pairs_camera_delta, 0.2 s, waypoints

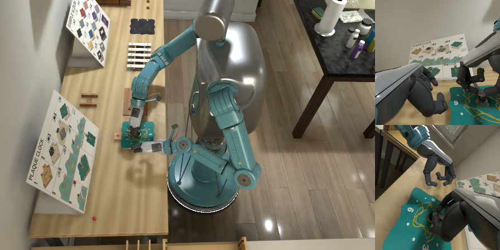R -229 31 1580, -8 61 79, -25 76 -61, 2, tips 18 34 107, 19 58 108, 6 44 64. L -217 98 1510, -65 10 75, 74 -9 66, 12, tips 18 -28 107, 18 -66 108, 6 -43 74. Base. Camera 1333, 8 -61 -79

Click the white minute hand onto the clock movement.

R: position x=+0 y=+2 z=+3 rotation rx=+0.1 ry=+0.0 rz=+0.0 grip=-2 thumb thumb_x=+1 thumb_y=+9 thumb_z=-5 index index_x=+1 index_y=-9 index_z=-5 middle middle_x=+0 middle_y=+0 middle_z=+0 | L: position x=+0 y=+0 z=+0 grip=+1 thumb thumb_x=+1 thumb_y=-1 thumb_z=+0 index index_x=+0 index_y=+0 index_z=+0 middle middle_x=+1 middle_y=+0 middle_z=+0
